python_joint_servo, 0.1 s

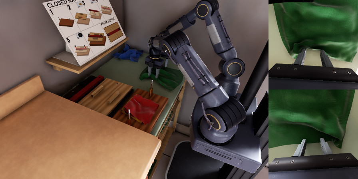R joints -13 38 -37 94 0 47 -108, 486 -334 24, 0 -5 -100, 100 3 0, 44. L joints -34 66 12 62 -28 69 -44, 487 -150 38, 0 0 -100, -99 15 0, 44. Torso joints 438. Base. Camera 161 797 680, 35 -71 -61, -89 -45 1
right.servo_j([-0.230, 0.662, -0.648, 1.637, 0.002, 0.828, -1.888])
right.gripper.move(0.044)
left.servo_j([-0.595, 1.153, 0.205, 1.087, -0.490, 1.199, -0.771])
left.gripper.move(0.044)
torso.move(0.438)
base.move(0.000, 0.000, 0.000)

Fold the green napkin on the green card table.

right.servo_j([-0.223, 0.665, -0.645, 1.633, 0.003, 0.828, -1.892])
left.servo_j([-0.590, 1.177, 0.200, 1.090, -0.496, 1.171, -0.769])
